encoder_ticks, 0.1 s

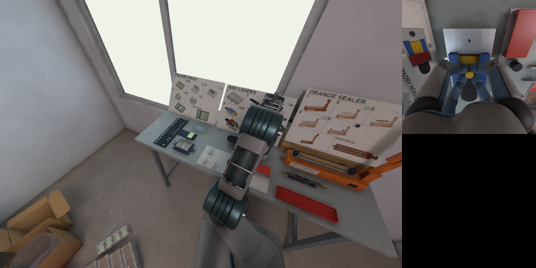R joints -46 70 31 81 -2 68 -140, 582 -58 928, 0 1 -100, -46 89 1, 13, tips 0 -15 157, 17 0 157, 0 17 157, -15 0 158. Torso joints 546. Base. Camera 20 175 1520, 69 11 -71, 15 -99 0
1524,2848,2400,2973,2029,2820,457,13,0,-15,157,17,0,157,0,17,157,-15,0,158,546,0,0,2048

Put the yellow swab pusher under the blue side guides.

1524,2847,2400,2971,2026,2821,460,9,0,-16,157,18,0,157,0,18,157,-16,0,158,546,0,0,2048
